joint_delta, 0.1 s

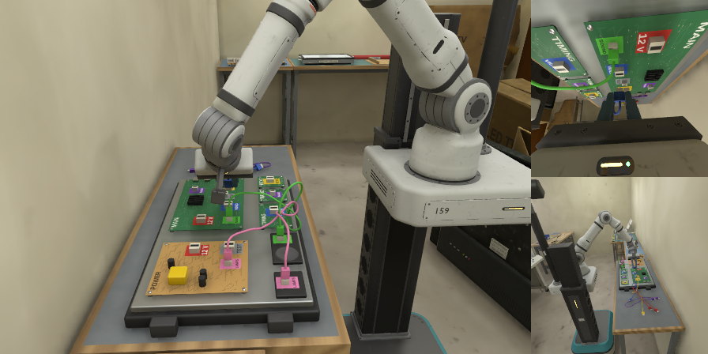R joints 69 40 104 -46 63 -38, 93 -496 110, -69 1 -73, -1 -100 -1, 19. Torso joints 551. Base. Camera 873 -448 468, -91 4 -41, 5 100 -1

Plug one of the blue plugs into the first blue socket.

R501501500500498501481 B500500500
